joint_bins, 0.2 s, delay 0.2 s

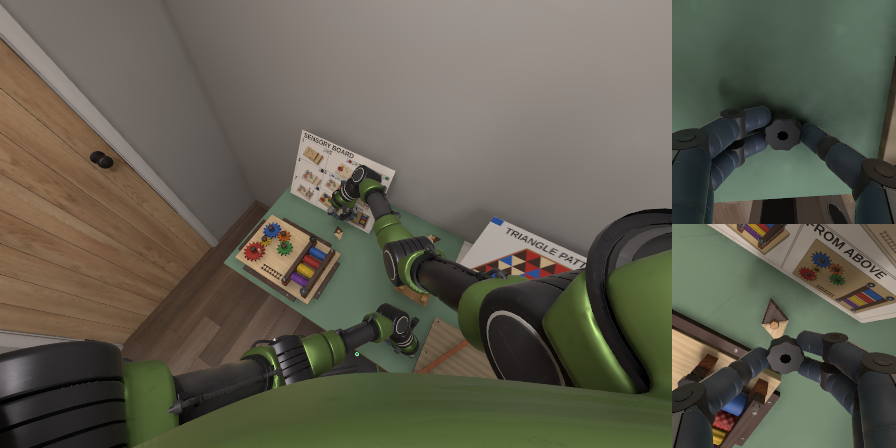R joints -3 27 51 41 -76 88, 616 -124 129, 0 1 -100, -8 -100 -1, 20, tips 0 -20 145, 12 18 146, -12 17 146. L joints -75 15 48 46 -55 89, 140 -233 17, 0 0 -100, -78 -62 0, 23, tips 0 21 146, 12 -19 147, -12 -20 147. Torso joints 837. Base. Camera 98 -12 1025, 48 -8 -88, -16 -99 0

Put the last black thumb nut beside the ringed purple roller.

128 128 128 128 128 128 10 128 128 128 128 128 128 128 128 128 128 124 139 125 123 134 8 128 128 128 128 128 128 128 129 128 128 128 128 128
